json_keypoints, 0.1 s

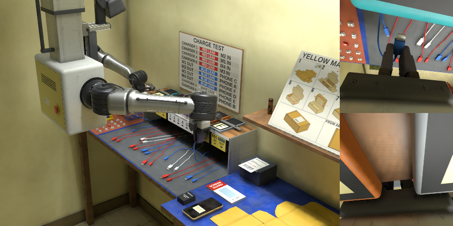R 492 -258 950, 1 0 -100, 0 -100 0, 15. L 449 192 957, 0 0 -100, 0 -100 0, 15. Camera -679 -1662 1854, 54 75 -39, 81 -58 0
{"right": {"points": [490.6, -257.3, 1070.2, 492.1, -240.1, 950.2, 492.2, -275.0, 950.2]}, "left": {"points": [448.9, 192.3, 1076.7, 448.7, 174.8, 956.7, 448.8, 209.6, 956.7]}}

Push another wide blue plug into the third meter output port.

{"right": {"points": [496.5, -257.0, 1070.2, 498.5, -247.3, 950.2, 498.5, -267.3, 950.2]}, "left": {"points": [449.9, 192.9, 1077.1, 449.8, 182.6, 957.2, 449.8, 202.9, 957.1]}}
